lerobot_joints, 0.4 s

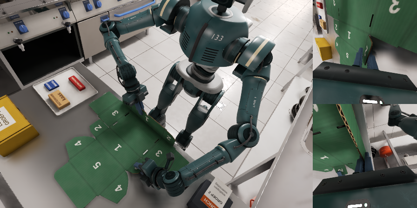R joints 62 40 -78 109 80 -65 -25, 407 -41 65, 0 49 -87, -100 0 0, 3. L joints 64 28 -71 49 114 -68 7, 596 131 33, 2 -70 -71, -1 71 -70, 14. Torso joints 461. Base. Camera 798 281 806, -51 -33 -79, -67 73 13
{"right_j1.pos": 62.5, "right_j2.pos": 39.6, "right_j3.pos": -78.0, "right_j4.pos": 109.5, "right_j5.pos": 80.2, "right_j6.pos": -64.6, "right_j7.pos": -25.2, "right_grip.pos": 2, "left_j1.pos": 64.2, "left_j2.pos": 27.8, "left_j3.pos": -71.4, "left_j4.pos": 48.9, "left_j5.pos": 114.2, "left_j6.pos": -67.7, "left_j7.pos": 7.0, "left_grip.pos": 12, "t1.pos": 460.7, "forward.pos": 0.0, "left.pos": 0.0, "turn_left.pos": 0.0}

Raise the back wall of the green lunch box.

{"right_j1.pos": 62.8, "right_j2.pos": 39.2, "right_j3.pos": -78.1, "right_j4.pos": 108.9, "right_j5.pos": 80.5, "right_j6.pos": -65.2, "right_j7.pos": -25.5, "right_grip.pos": 0, "left_j1.pos": 63.6, "left_j2.pos": 27.5, "left_j3.pos": -71.1, "left_j4.pos": 47.5, "left_j5.pos": 114.4, "left_j6.pos": -68.0, "left_j7.pos": 5.6, "left_grip.pos": 1, "t1.pos": 460.8, "forward.pos": -0.2, "left.pos": 0.1, "turn_left.pos": 0.0}
